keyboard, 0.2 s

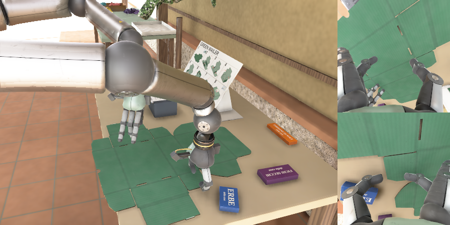R 98 608 698, -5 99 11, -35 -12 93, 44, tips 0 -32 129, 23 102 130, 0 29 130, -23 102 130. L -112 528 881, -1 100 0, 22 0 98, 75, tips 0 47 145, 23 -99 132, 0 -45 147, -23 -99 132. Base. Camera 631, 1 47 88, 100 -1 0

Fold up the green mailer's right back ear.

R> d1 f23 w2 q1 L> d5 f11 w1 q8 index 0 1 1 ring 0 1 1
